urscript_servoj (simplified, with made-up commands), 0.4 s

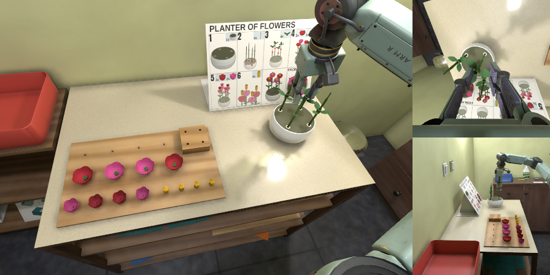R joints 55 110 -74 102 -78 102 -142, 719 -35 223, 12 -15 -98, -19 97 -17, 33. Torso joints 616. Base. Camera 229 197 629, 59 3 -81, 13 -99 6
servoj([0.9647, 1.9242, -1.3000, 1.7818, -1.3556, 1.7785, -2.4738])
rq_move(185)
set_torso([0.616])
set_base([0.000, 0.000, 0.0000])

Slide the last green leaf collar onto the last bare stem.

servoj([0.9709, 1.9150, -1.3073, 1.7959, -1.3627, 1.7696, -2.4690])
rq_move(190)
